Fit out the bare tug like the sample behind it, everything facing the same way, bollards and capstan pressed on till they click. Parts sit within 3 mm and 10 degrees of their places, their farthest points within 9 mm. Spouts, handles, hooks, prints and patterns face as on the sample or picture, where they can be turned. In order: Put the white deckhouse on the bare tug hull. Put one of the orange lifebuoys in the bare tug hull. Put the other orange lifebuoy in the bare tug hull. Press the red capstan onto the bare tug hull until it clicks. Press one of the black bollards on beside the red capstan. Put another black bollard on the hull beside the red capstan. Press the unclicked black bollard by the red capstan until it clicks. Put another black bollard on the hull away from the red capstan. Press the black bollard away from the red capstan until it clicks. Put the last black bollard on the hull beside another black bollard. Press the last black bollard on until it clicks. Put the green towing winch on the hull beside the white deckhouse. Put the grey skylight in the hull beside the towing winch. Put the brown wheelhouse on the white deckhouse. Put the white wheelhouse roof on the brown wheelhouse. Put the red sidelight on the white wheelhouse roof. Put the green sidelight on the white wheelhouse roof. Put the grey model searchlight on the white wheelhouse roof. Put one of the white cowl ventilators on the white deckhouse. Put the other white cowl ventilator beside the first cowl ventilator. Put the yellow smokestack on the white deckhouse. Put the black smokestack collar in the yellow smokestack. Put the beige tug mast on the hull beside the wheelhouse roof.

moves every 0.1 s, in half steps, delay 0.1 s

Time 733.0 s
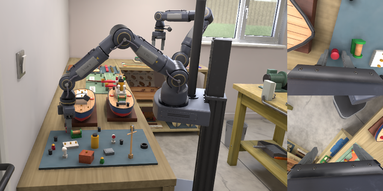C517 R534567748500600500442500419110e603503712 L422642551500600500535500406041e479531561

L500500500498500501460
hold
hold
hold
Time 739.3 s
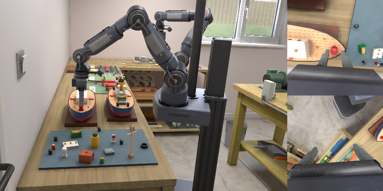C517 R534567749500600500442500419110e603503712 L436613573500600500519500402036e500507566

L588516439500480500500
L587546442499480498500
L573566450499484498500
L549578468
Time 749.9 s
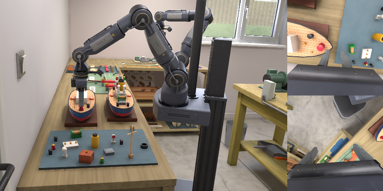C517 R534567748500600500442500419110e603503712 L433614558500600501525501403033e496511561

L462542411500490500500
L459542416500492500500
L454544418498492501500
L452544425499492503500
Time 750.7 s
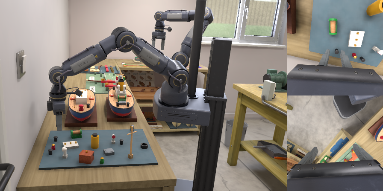C517 R534567748500600500442500419110e603503712 L416631529500600500534500406033e481534552

L494516494
hold
hold
hold
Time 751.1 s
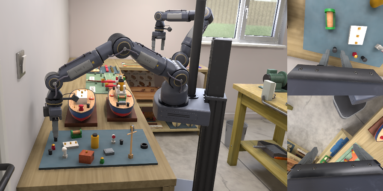C517 R534567748500600500442500419110e603503712 L414635526500600500535499406033e479539551

hold
hold
L503498501
hold
L501498502
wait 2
L503514501
L503528501
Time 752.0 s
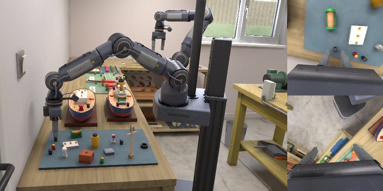C517 R534567748500600500442500419110e603503712 L414636527500600499535499406033e478539551

L503532501
L502524499
L502514499
L502506499
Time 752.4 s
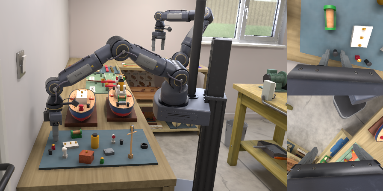C517 R534567748500600500442500419110e603503712 L414641527500600500535499406033e477542551

hold
hold
L502500499502500499467
hold
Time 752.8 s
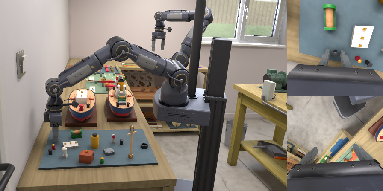C517 R534567748500600500442500419110e603503712 L414642527500600500535500406033e477543551

hold
hold
hold
hold
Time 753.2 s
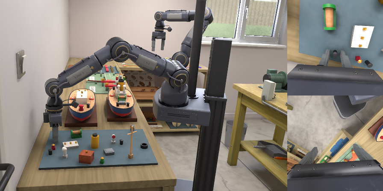C517 R534567748500600500442500419110e603503712 L414642526501600500535500406025e477543550

hold
hold
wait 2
L501480504
L504460511
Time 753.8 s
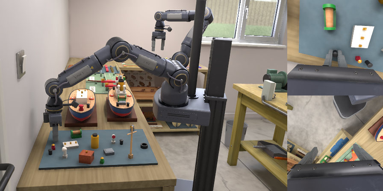C517 R534567748500600500442500419110e603503712 L414641527501600500535500406015e477543551

L506440532499502503500
L509434556500504500500
L511434576500506500500
L513438588500508500500
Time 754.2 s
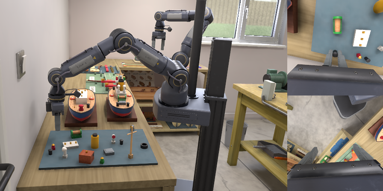C517 R534567748500600500442500419110e603503712 L415630535500600500533500406015e480534554

L514444592500510500500
L515450596500510500500
L514454600500512500500
L514458600500512500500
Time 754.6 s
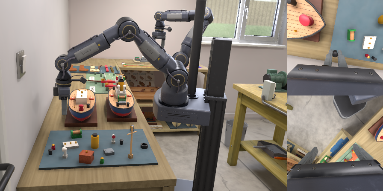C517 R534567748500600500442500419110e603503712 L418618557499600499526500403015e486520564

L514464598501510497500
L514472598501510497500
L513490590500510500500
L512506578
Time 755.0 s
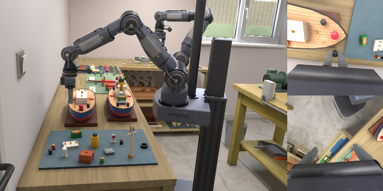C517 R534567748500600500442500419110e603503712 L421613574500600500519500402015e488516570

L509520550500504500500
L506524525
L502518508
hold
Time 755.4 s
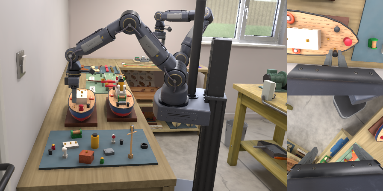C517 R534567748500600500442500419110e603503712 L422617584500600499517499401015e487515575

L502500499
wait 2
L502506499
L501514497
L501518497
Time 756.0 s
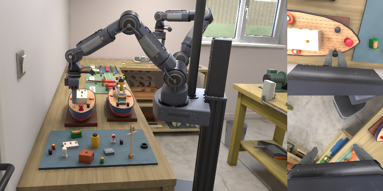C517 R534567748500600500442500419110e603503712 L422618584500600500517500401015e486516575

L501514497
L502512499
L502512499
L502510499
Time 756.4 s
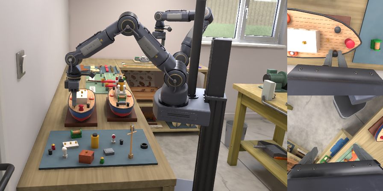C517 R534567748500600500442500419110e603503712 L422621584500600500517500401015e485517575

L502508499
hold
hold
L502502499
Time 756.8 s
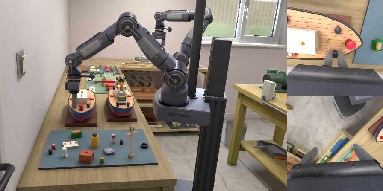C517 R534567748500600500442500419110e603503712 L422623584500600499517499401015e485518575

hold
L502502499502500499513
hold
hold
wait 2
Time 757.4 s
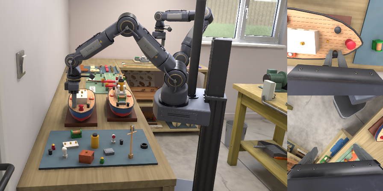C517 R534567749500600500442500419110e603503712 L422623584500600500517500401019e484518575

hold
L502494499
L502482499
L502470499
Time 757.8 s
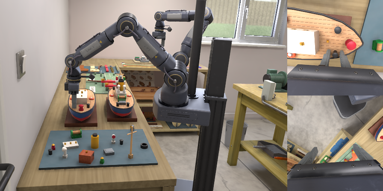C517 R534567748500600500442500419110e603503712 L422623584501600500517500401028e485518575

L499470498
L497480499
L497490499
hold
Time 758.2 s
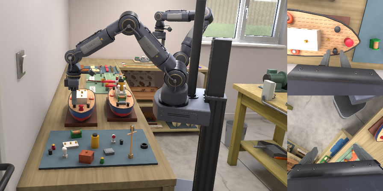C517 R534567748500600500442500419110e603503712 L421618583500600500517500401028e486516574

hold
L502498499501500502472
hold
hold
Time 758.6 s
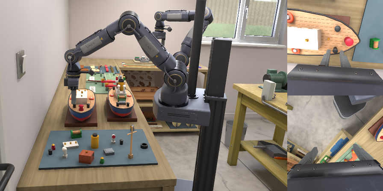C517 R534567748500600500442500419110e603503712 L421617583500600501517501401027e487516574

hold
hold
hold
hold
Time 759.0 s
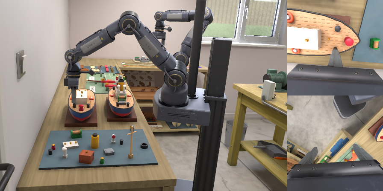C517 R534567748500600500442500419110e603503712 L421617583500600501517501401000e487516574

hold
L502504499
L501508497497500499500
L501514497
L500516500
L502522499
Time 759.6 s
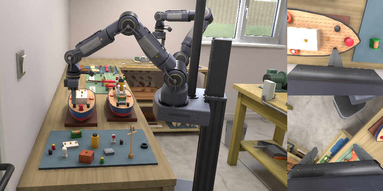C517 R534567748500600500442500419110e603503712 L421619583500600499517499401000e486517575

L502530499
L502536499
L502542499
hold
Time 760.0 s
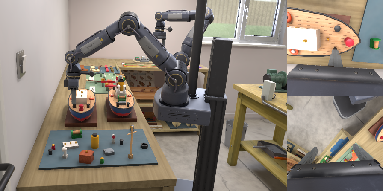C517 R534567749499600500442499419110e603503712 L421619583500600499517499401000e485517575

hold
hold
L502522499
L502500499
L505482496
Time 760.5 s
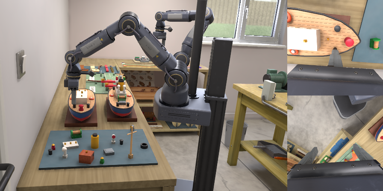C517 R534567749500600500442499419110e603503712 L421619583500600499517499401000e485517575

L512464490501500502533
L537458470501498502500
L564468449500496500500
L579484431500494500500
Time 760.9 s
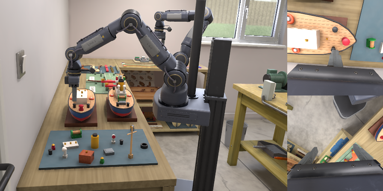C517 R534567749500600500442500419110e603503712 L426613579500600499517499402013e493511571

L584496426500492500500
L584504428500492500500
L586510427500492500500
L586512427502492499500
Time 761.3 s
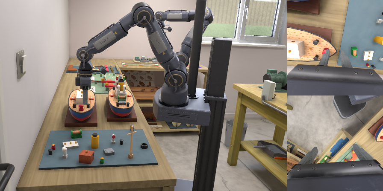C517 R534567748500600500442500419110e603503712 L440612566500600499522499402033e502506566

L584514428502492499500
L582516428500492500500
L584520428500492500500
L584526428500492500500
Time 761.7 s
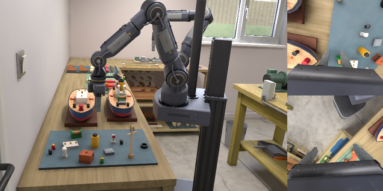C517 R534567748500600500442500419110e603503712 L459616549500600500528500404033e515501559

L581532431499492498500
L580540433499492498500
L575546437500494500500
L563552445498496501500
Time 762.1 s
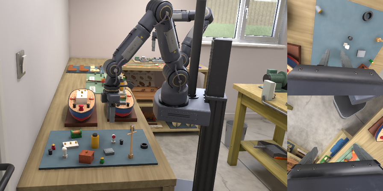C517 R534567748500600500442500419110e603503712 L474622537500600500533500406033e518502555

L551552455498496501500
L532546473500498500500
L519534486
L506520494
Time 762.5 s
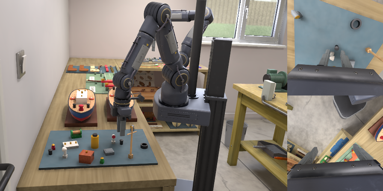C517 R534567748500600500442500419110e603503712 L485633527500600500535500406033e515506549

hold
L500500500
hold
L503500501
L501514502
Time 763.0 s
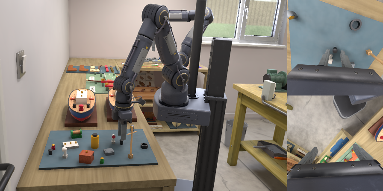C517 R534567748500600500442500419110e603503712 L485635527500600500535500406033e514507548

L500528500
L500530500
L500522500
L503514501
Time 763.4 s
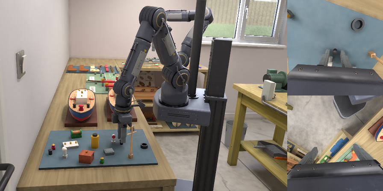C517 R534567748500600500442500419110e603503712 L485639527500600500535500406033e511510547

L502508499
hold
L500500500
L501500502500500500467
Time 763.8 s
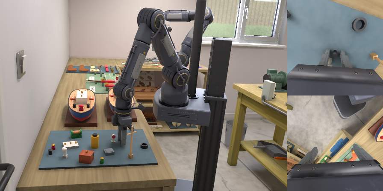C517 R534567748500600500442500419110e603503712 L485642527500600500535500406033e509511546

hold
hold
hold
hold
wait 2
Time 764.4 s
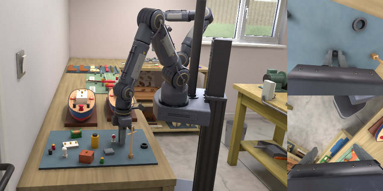C517 R534567748500600500442500419110e603503712 L485642527500600500535500406016e509511546

hold
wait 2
L500478500
L499456504
L495436525
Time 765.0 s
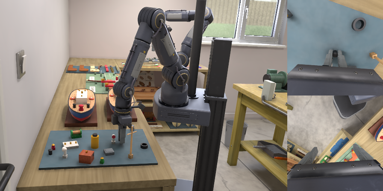C517 R534567748500600500442500419110e603503712 L485639527500600500535500406015e510510546

L488430550500504500500
L479436574500508500500
L475448589499510498500
L471458597500512500500
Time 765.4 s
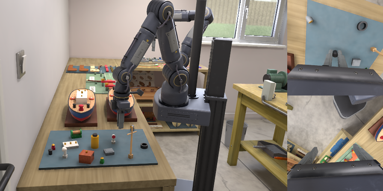C517 R534567748500600500442500419110e603503712 L481625541500600500531500405015e520500556

L468464600500512500500
L467472602502514499500
L467478602502514499500
L466482605502516499500
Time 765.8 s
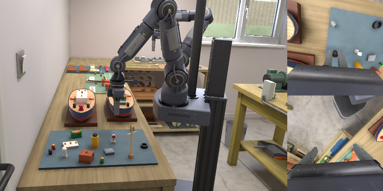C517 R534567748500600500442500419110e603503712 L476619559500600500523500403015e523498560

L463484604500516500500
L462486602501518502500
L461488602501518502500
L458490601502518499500e456510528
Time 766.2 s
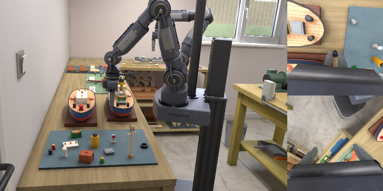C517 R534567748500600500442500419110e603503712 L467616583500600499510499400015e516498567

L456492602502518499500e451514532
L456492600502518499500
L456492600501518502500
L455492598501518502500
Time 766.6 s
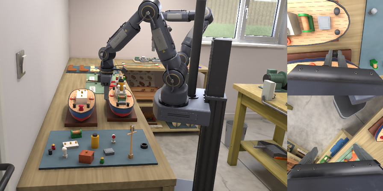C517 R534567748500600500442500419110e603503712 L459614601501600500499500400015e509500572

L453494598501518502500
L451494599502516499500
L451496597502516499500
L449496598500518500500
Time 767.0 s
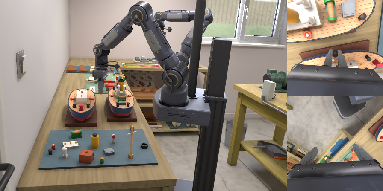C517 R534567749500600500442500419110e603503712 L448613625501600500485500401015e496506586

L449496591501516502500
L447496594501516502500
L447496592501514502500
L446498594500514500500
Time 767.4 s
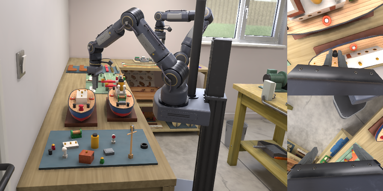C517 R534567749500600500442500419110e603503712 L437613644500600500473500404015e487515599

L446502588500512500500
L450508581503512501500
L456512568503510501500
L468518546
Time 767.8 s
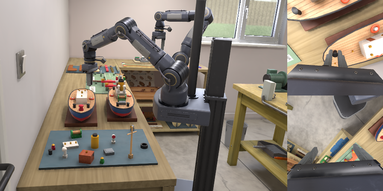C517 R534567749500600500442500419110e603503712 L428614660501600500466500406015e482524609

L481520527
L493514511
hold
hold
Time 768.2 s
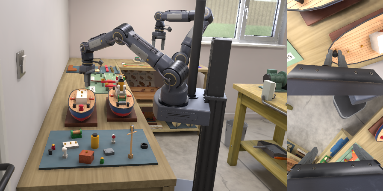C517 R534567749500600500442500419110e603503712 L424617665500600500465500406015e478532616

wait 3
L501498496
L502498493
hold
hold
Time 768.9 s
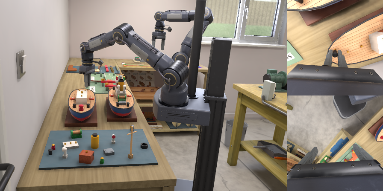C517 R534567749500600500442500419110e603503712 L424617665500600500465500406015e478532615

hold
L502506499
L502514499
L501518497
L501514497
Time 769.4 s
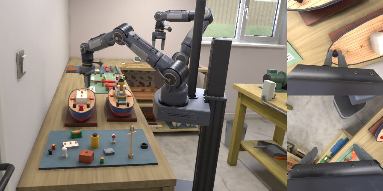C517 R534567749500600500442500419110e603503712 L424619665500600500465500406015e478532615

L501512497
L501510497
L501510497
L501508497
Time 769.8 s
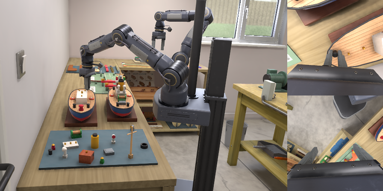C517 R534567749500600500442500419110e603503712 L424622665500600500465500406015e478533616

hold
hold
L501504497500500500513
hold
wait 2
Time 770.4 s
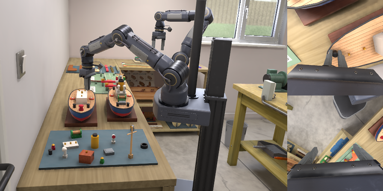C517 R534567749500600500442500419110e603503712 L424622665500600500465500406015e477534616

hold
hold
L502488499
L502474499
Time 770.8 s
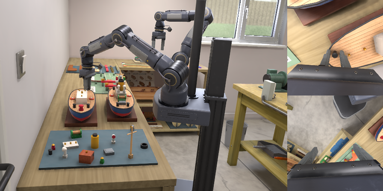C517 R534567749500600500442500419110e603503712 L424623665500600500465500406028e477534616

L500468500
L497474499
L497486499
hold
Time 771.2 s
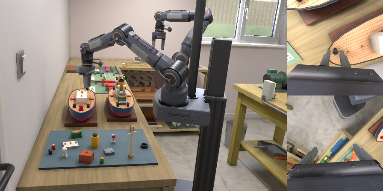C517 R534567749500600500442500419110e603503712 L424618665500600500465500406028e478532616

hold
hold
L501498497500500500472
hold
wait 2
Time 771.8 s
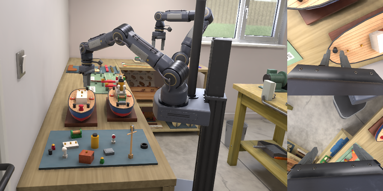C517 R534567749500600500442500419110e603503712 L423617665500600500465500406020e478532616

hold
hold
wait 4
L501502497
L502506499
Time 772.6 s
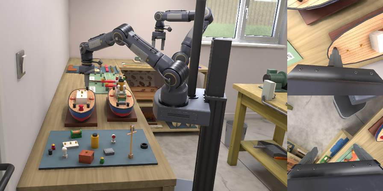C517 R534567749500600500442500419110e603503712 L423618665500600500465500406000e478532616

L502514499
L501518497
L501526497
L501534497
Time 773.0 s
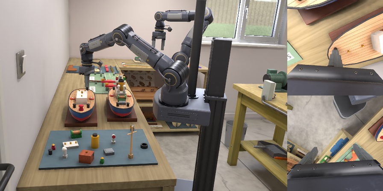C517 R534567749500600500442499419110e603503712 L423619665500600500465500406000e478533616

L501540497
L501546496
L501548496
hold
